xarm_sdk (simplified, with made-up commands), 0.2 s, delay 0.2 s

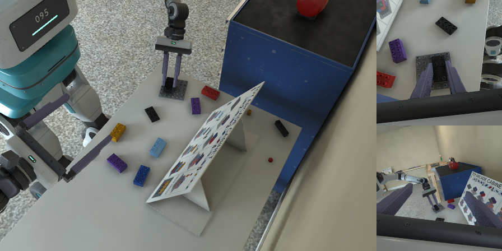R 456 -199 1127, 11 99 -7, 92 -13 -37, 128. L 402 255 792, 20 -55 -81, -94 -35 0, 30. Base. Camera 893 -520 1824, -26 51 -82, 86 50 4
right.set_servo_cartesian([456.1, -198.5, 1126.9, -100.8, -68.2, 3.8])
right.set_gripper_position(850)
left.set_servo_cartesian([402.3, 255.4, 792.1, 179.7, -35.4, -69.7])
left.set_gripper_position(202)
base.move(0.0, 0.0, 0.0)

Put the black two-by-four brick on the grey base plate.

right.set_servo_cartesian([456.1, -198.4, 1127.1, -100.8, -68.2, 3.8])
left.set_servo_cartesian([401.5, 255.4, 780.5, 179.7, -35.4, -69.6])
left.set_gripper_position(0)
